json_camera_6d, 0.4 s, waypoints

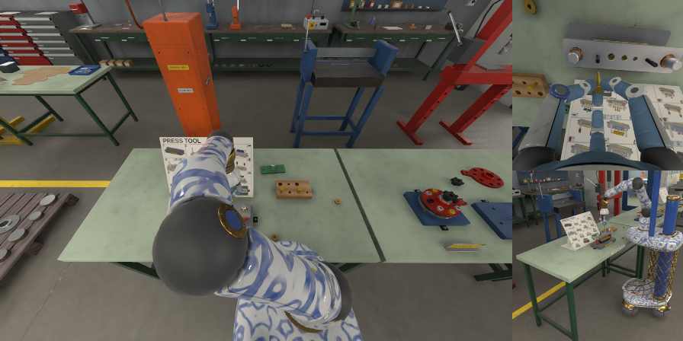R -97 87 663, 1 65 76, -90 -33 29, 8, tips 0 -11 146, 11 7 146, -11 6 146. Base. Head 0 50. Camera 1603, 0 -65 -76
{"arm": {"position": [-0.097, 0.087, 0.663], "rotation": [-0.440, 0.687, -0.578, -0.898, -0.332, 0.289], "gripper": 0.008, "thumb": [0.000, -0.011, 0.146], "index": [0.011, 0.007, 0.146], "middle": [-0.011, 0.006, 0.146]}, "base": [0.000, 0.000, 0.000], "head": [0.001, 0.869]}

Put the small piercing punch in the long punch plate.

{"arm": {"position": [-0.174, 0.108, 0.651], "rotation": [-0.217, 0.748, -0.627, -0.976, -0.165, 0.141], "gripper": 0.000, "thumb": [0.000, 0.005, 0.137], "index": [-0.008, -0.005, 0.133], "middle": [0.008, -0.004, 0.133]}, "base": [0.000, 0.000, 0.000], "head": [-0.001, 0.869]}
